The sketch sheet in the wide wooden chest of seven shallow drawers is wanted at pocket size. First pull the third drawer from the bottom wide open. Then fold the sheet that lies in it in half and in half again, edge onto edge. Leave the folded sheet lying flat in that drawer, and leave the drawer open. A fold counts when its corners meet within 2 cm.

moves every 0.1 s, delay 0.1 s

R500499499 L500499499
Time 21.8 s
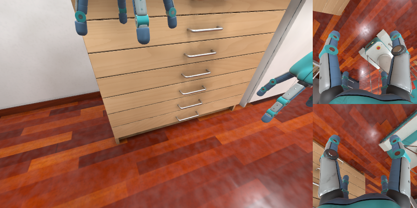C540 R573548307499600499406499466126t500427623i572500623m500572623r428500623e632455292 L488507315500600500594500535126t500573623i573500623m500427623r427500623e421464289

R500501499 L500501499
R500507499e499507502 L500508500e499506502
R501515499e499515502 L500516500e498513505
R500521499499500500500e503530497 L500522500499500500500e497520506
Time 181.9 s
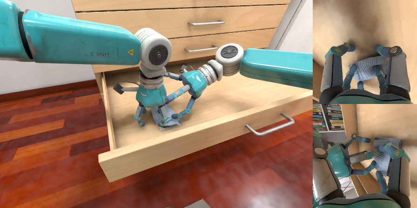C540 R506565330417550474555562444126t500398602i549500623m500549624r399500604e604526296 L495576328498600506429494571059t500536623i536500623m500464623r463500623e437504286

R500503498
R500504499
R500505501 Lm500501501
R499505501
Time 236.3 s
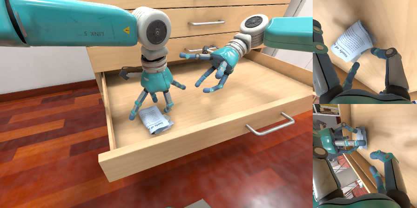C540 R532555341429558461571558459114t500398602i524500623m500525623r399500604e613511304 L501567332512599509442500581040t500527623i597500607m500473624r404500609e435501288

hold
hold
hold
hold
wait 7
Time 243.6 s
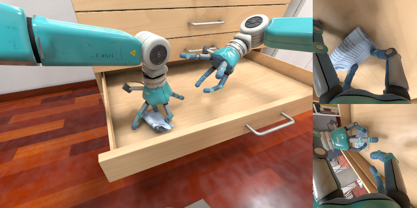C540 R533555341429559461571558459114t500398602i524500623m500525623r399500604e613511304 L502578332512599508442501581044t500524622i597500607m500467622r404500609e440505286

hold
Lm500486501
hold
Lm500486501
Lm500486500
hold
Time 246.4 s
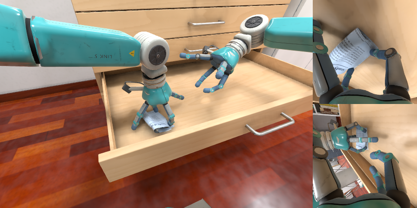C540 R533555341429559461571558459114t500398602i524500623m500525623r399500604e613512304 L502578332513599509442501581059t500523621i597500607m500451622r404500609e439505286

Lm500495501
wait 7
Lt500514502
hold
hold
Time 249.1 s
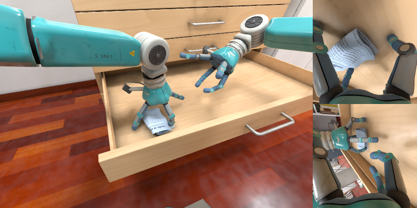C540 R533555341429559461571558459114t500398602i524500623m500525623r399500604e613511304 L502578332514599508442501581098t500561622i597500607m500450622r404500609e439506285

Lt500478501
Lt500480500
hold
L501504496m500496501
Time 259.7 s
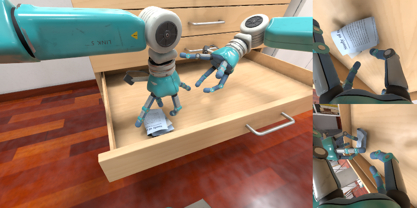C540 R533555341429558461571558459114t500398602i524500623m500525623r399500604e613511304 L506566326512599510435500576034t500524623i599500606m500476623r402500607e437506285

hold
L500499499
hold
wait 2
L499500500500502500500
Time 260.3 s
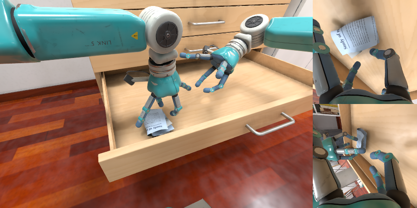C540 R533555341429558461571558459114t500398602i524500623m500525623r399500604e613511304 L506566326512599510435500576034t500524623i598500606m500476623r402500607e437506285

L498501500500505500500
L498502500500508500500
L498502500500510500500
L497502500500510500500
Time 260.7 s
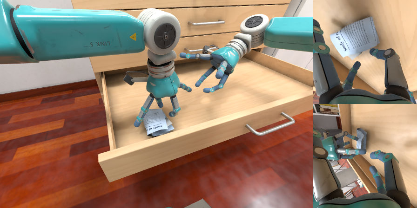C540 R533555341429558461571558459114t500398602i524500623m500525623r399500604e613511304 L505567326513599509442500582034t500524623i598500606m500476623r402500607e436506286

L497503500500510500500
L498506499500507500500
L499508499500504501500
L500507500
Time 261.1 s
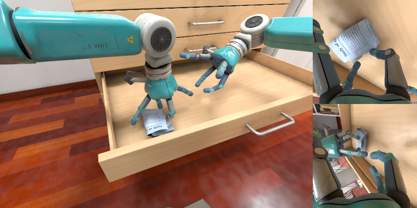C540 R533555341429558461571558459114t500398602i524500623m500525623r399500604e613511304 L504569326514599507452500588034t500524623i598500606m500476623r402500607e435506285

L500506500
hold
hold
hold
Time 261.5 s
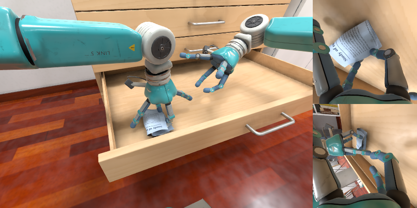C540 R533555341429558461571558459114t500398602i524500623m500525623r399500604e613511304 L504573326513599507454500589034t500524623i598500606m500476623r402500607e437507285

hold
L501501500
L501503501
L501505500
L501505500
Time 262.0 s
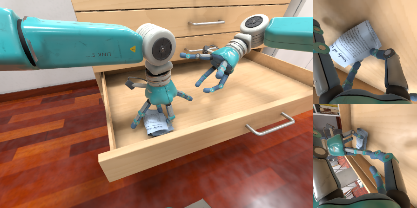C540 R533555341429558461571558459114t500398602i524500623m500525623r399500604e613511304 L504574327513599507454500589034t500524623i598500606m500476623r402500607e437508284

L500505500
L500505500
L500504500
L500503499
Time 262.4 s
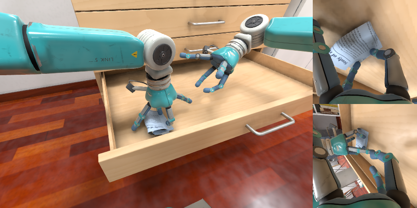C540 R533555341429558461571558459114t500398602i524500623m500525623r399500604e613511304 L504577327513599507454500589034t500524623i598500606m500476623r402500607e439508284

L500503499
L500504499
L500505499
L500506499
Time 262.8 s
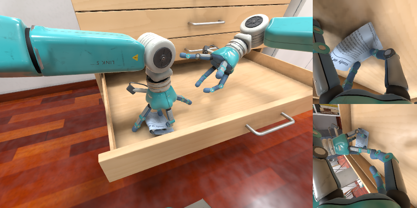C540 R533555341429559461571558459114t500398602i524500623m500525623r399500604e613511304 L504578327513599508454499589034t500523623i598500606m500476622r402500607e439509284

Lm500501501
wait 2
L500506499500500501500t500511501i498500502m500489501r502500502
L500507499t500515500m500485500
Lt500517501m500482501
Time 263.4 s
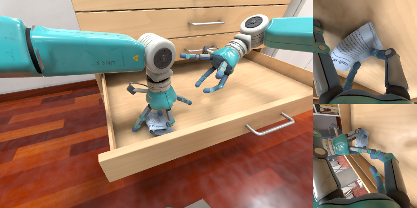C540 R533555341429559461571558459114t500398602i524500623m500525623r399500604e613512304 L505578327512599508454499589035t500525622i598500607m500476621r403500607e439509284

L499506499500500500500t500518501m500480502
Lt500518503m500480503
Lt500517503m500480503
Lt500515503m500480504
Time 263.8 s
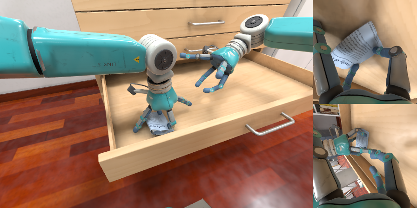C540 R533555341429559461571558459114t500398602i524500623m500525623r399500604e613511304 L505578327513599508454498589049t500533621i597500608m500471620r404500608e439509283

Lt500515503i499500501m500479504
Lt500515503m500479504
Lt500515503m500478504
Lm500477504
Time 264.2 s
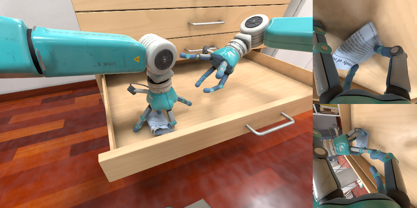C540 R533555341429559461571558459114t500398602i524500623m500525623r399500604e613512304 L505578327513599509454498589052t500535622i597500608m500469621r404500608e439509284

Lm500476503
Lm500475503
Lm500474503
Lm500473502
Lm500472502
Lm500471502
Lm500470502
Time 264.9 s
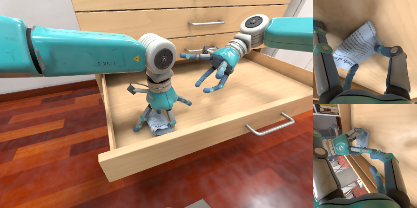C540 R533555341429559461571558459114t500398602i524500623m500525623r399500604e613511304 L505578327513599508454498589054t500536623i596500609m500469622r404500608e439509284

L500499500500500500500t500513502m500469502
Lm500469502
Lt500498500
Lt500490499m500493500
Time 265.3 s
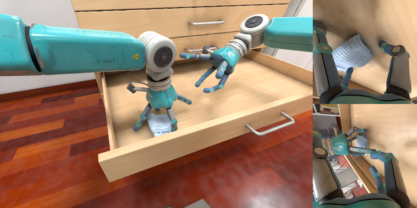C540 R533555341429559461571558459114t500398602i524500623m500525623r399500604e613511304 L505577327513599508454499589092t500547625i596500609m500442624r404500608e439508284

Lt500489499m500503501
Lm500510501
L500499500500500500500t500496499m500514500
Lm500518500
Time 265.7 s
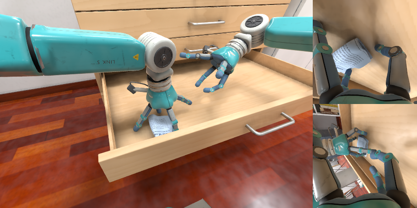C540 R533555341429559461571558459114t500398602i524500623m500525623r399500604e613511304 L505577327513599508454499589078t500536624i596500609m500445625r404500608e439508284

Lm500518499
Lm500516498
Lt500503500m500509498
Lt500494499r501500501
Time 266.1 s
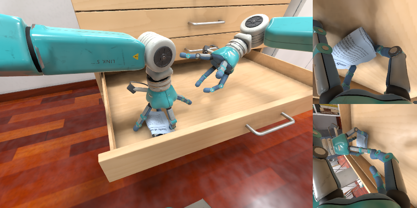C540 R533555341429559461571558459114t500398602i524500623m500525623r399500604e613511304 L505577328513599508454499589059t500536623i596500609m500464623r404500608e439508284

Lt500489498i497500503m500506499r504500504
Lt500491499i495500504m500502500r505500504
Lt500495500i495500504r505500504
hold
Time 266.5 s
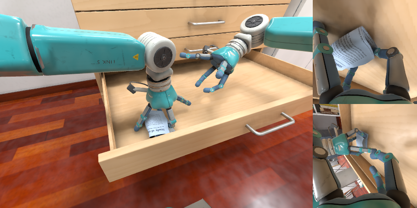C540 R533555341429558461571558459114t500398602i524500623m500525623r399500604e613511304 L505577327513599508454499589047t500526622i592500612m500466622r409500613e439508284

Lt500498501i497500502r503500502
Lr501500501
Li499500501r499500500
Li501500500r498500498
Li501500499r498500498
Lt500502500m500500501r495500496
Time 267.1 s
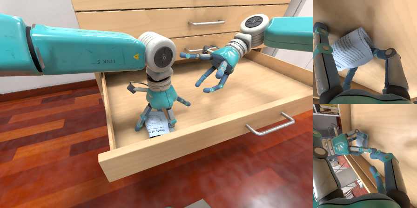C540 R533555341429558461571558459114t500398602i524500623m500525623r399500604e613511304 L505577327513599508454499589045t500525623i593500612m500466622r409500613e439508284

Lt500505500i506500495r495500496
Li505500496
Lr495500496
Li505500496r496500496
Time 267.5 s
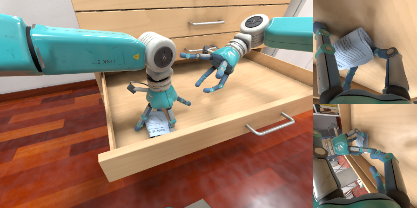C540 R533555341429558461571558459114t500398602i524500623m500525623r399500604e613511304 L505577327513599508454499589049t500529623i595500610m500467623r406500610e439508284

Li504500496r496500496
Lr496500496
Li504500496r495500495
hold
Lr496500495
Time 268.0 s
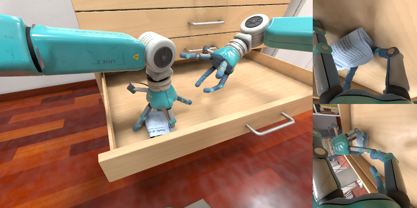C540 R533555341429558461571558459114t500398602i524500623m500525623r399500604e613511304 L505577327513599508454499589050t500530623i599500606m500467623r402500607e439508284

Li501500499
hold
Lr497500496
hold
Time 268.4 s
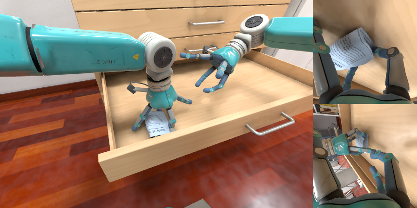C540 R533555341429558461571558459114t500398602i524500623m500525623r399500604e613511304 L505577327513599508454499589050t500530623i600500605m500467623r402500607e439508284

L500502499
L499508498500499501500
L497510499499498502500
L495509501499496502500
L493509503500493502500t500500501m500500502
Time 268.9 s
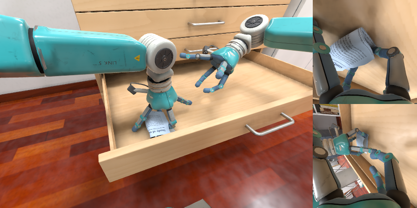C540 R533555341429559461571558459114t500398602i524500623m500525623r399500604e613512304 L505578328512599507452500588049t500529622i600500605m500466622r402500607e440509284

L491509505500490502500t500501502m500503502
L489509507500489502500t500502503m500506502
L487509509500489502500t500505504m500506502
L487510509500489502500t500509504m500506502
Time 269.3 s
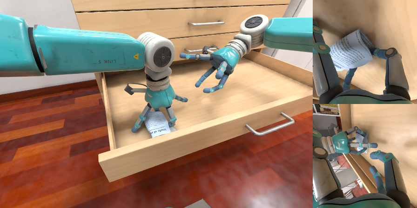C540 R533555341429559461571558459114t500398602i524500623m500525623r399500604e613512305 L503578329511599508442500582049t500525623i600500605m500463623r402500607e440509284

L487510508500489503500
L488511506501492503500
L490511505501494503500
L491511504
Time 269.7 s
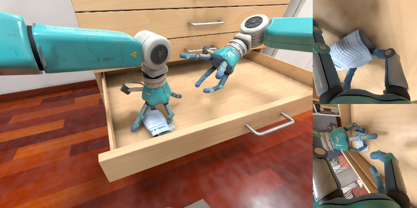C540 R533555341429559461571558459114t500398602i524500623m500525623r399500604e613512305 L500577332510599508432501573049t500525624i600500605m500463624r402500607e440508284

hold
hold
L495507501501499502500t500510499i496500504m500504499r500500501
L497503500t500521499m500496499
L498500499t500527498m500488499r501500501
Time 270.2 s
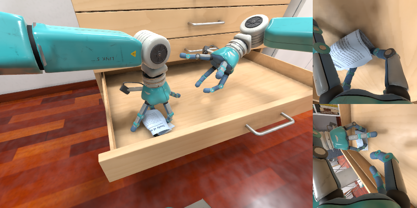C540 R533555341429559461571558459114t500398602i524500623m500525623r399500604e613512305 L500577332509599508431500573050t500529623i599500606m500465623r402500607e439508284

L499496499t500524497m500485499r501500501
L501494500t500507499m500486499
L501494500t500497501m500493500
L501494500t500493502m500500501
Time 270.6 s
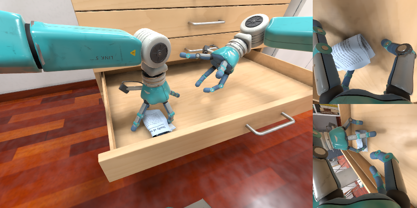C540 R533555341429559461571558459114t500398602i524500623m500525623r399500604e613511304 L500576332508599509431499572088t500552621i597500608m500451622r403500608e439507284

L501493500m500503501
L502492500
L502491501
L501490501
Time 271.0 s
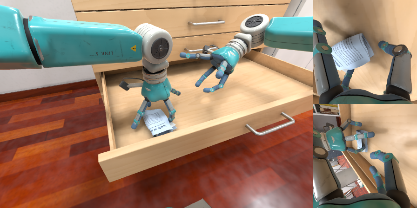C540 R533555341429559461571558459114t500398602i524500623m500525623r399500604e613511304 L500574332508599509431499572081t500547623i597500608m500453623r403500608e439506285

L501489500m500501500
L502488501
L502486501
L502486500
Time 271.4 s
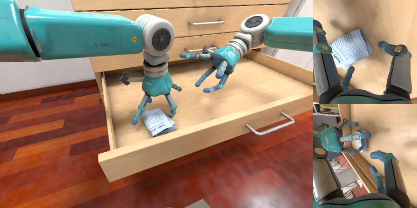C540 R533555341429558461571558459114t500398602i524500623m500525623r399500604e613511304 L501569333508599509431499572080t500547623i597500608m500453623r403500608e439504286

L501487500
L501491500
hold
hold
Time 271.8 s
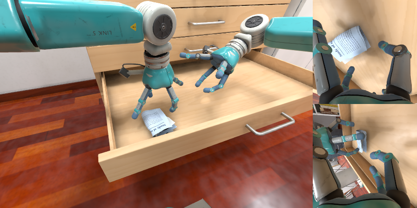C540 R533555341429558461571558459114t500398602i524500623m500525623r399500604e613511304 L501565333508599509431499572080t500547623i597500608m500453623r403500608e438503287

hold
Lt500510501i495500504m500504500r507500505
Lt500512500i488500510r513500510
Lt500521496i487500509r513500509
Lt500522494i487500509r513500508
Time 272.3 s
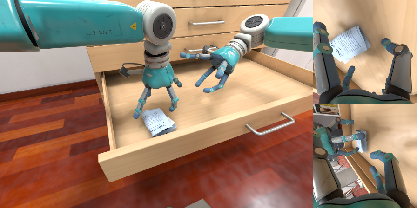C540 R533555341429558461571558459114t500398602i524500623m500525623r399500604e613511304 L502565333508599509431499572089t500559623i588500615m500456623r413500616e438503287

Lt500520493i486500508r514500507
Lt500514495i486500507r514500507
Lt500510496i486500506r514500506
Lt500507498i485500505r515500505
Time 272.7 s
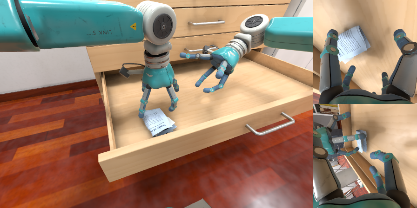C540 R533555341429558461571558459114t500398602i524500623m500525623r399500604e613511304 L502565333508599509431499572110t500580616i572500624m500457623r429500624e438503287

Lt500506498i485500504r515500504
Lt500506497i485500504r515500503
Lt500507496i485500503r514500502
Lt500507495i485500502r512500501
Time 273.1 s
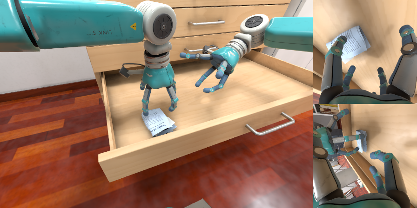C540 R533555341429558461571558459114t500398602i524500623m500525623r399500604e613511304 L502565333508599509431499572118t500589613i555500629m500457623r446500628e438503287

L499499498500501500500t500506496i485500501r509500500
L497500493498504500500t500506495i485500500r507500500
L495502487496507500500t500505496i485500499r506500499
L494503484496509500500i485500499r506500499
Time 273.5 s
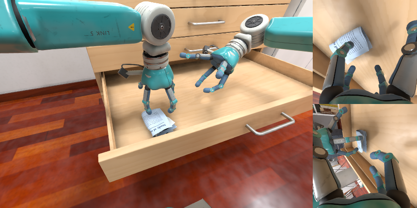C540 R533555341429558461571558459114t500398602i524500623m500525623r399500604e613511304 L501565331508599507434500575125t500596608i540500630m500457623r455500628e437503287

L493503484496509500500i485500498r505500499
L494503484496509500500i485500497r505500499
L494503484496510500500i487500497r504500498
L494502484496510500500i491500497r504500498
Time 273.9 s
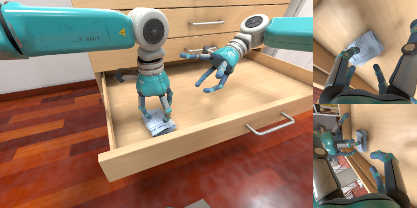C540 R533555341429558461571558459114t500398602i524500623m500525623r399500604e613511304 L498567323509600499447506585126t500598606i521500627m500457623r462500626e432506286

L493502484496509501500i493500497r504500498
L493503484495509501500r504500498
L495502485496508500500i497500498r504500498
L497501491498505500500
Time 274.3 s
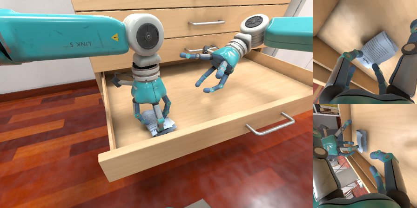C540 R533555341429558461571558459114t500398602i524500623m500525623r399500604e613511304 L495569316508599491459511590126t500598606i514500624m500457623r467500624e428507285

L498500497499502500500
hold
hold
L501503500
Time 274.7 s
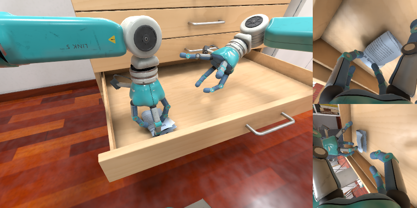C540 R533555341429558461571558459114t500398602i524500623m500525623r399500604e613511304 L494569315507599490460512591126t500598606i513500623m500457623r468500623e428507285

L501508499500500501500
L500510499
L500509500
L500507500
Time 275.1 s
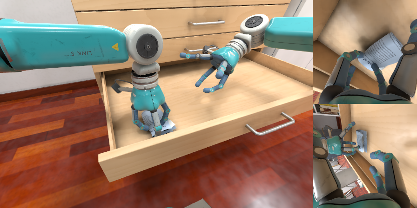C540 R533555341429558461571558459114t500398602i524500623m500525623r399500604e613511304 L494574315507599490460512591126t500598606i513500623m500457623r468500623e429509284

L500504499
L499503499
L499503499
L499503500
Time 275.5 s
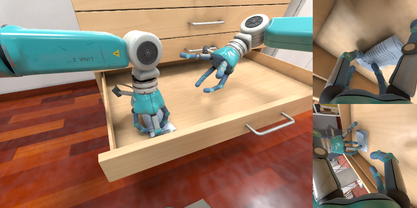C540 R533555341429558461571558459114t500398602i524500623m500525623r399500604e613511304 L494576315507599490460512591126t500598606i513500623m500457623r468500623e429510284

L500503500500500501500
L500501499
hold
hold
